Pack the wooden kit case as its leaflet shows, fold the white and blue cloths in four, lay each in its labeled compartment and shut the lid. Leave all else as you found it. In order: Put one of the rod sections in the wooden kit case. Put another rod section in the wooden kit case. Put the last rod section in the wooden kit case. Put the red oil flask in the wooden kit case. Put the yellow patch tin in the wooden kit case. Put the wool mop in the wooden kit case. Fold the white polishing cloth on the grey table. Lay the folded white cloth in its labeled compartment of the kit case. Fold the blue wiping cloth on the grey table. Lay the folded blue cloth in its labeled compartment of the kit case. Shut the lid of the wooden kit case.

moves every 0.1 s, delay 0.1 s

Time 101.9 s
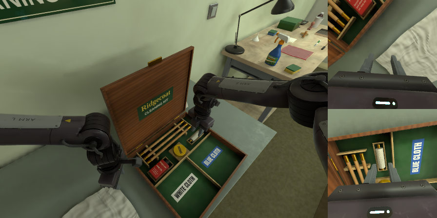C545 R541653360500600500560500420030e581549305 L462651304500600500493500400045e396552295 E500546

R499500472499519500500 L516502487500493500500
R498500472499519500500 L509501492501490500500
R498499472500518500500e514501494 L503501497500483500500
R498499472500518500500 L500500498500474500500
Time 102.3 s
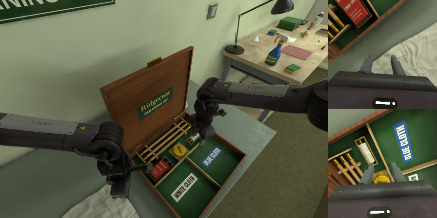C545 R540653348500600500535500406045e589550301 L468652299500600500509500400045e400555298 E500546

R499499472499518500500 L499500499500463500500
R499499471499518500500 L500500499500456500500
R498499472500519500500 L500499499500453500500e499500500
R499499472500519500500 L500499500501453500500e502491503
